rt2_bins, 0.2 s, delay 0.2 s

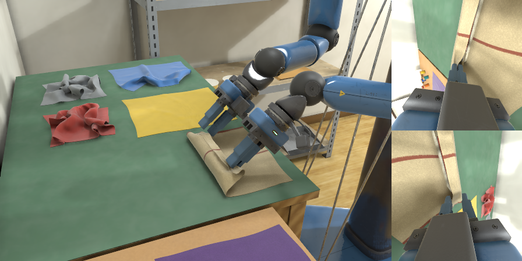R 489 -84 846, 73 -2 -68, 68 -2 73, 26. L 497 82 845, 74 -2 -67, -67 2 -74, 2. Base. Camera 808 668 1312, -30 -81 -50, -93 36 -2

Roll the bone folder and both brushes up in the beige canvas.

0 120 129 133 129 139 128 168 128 128 128 128 128 128 255 128 128 128
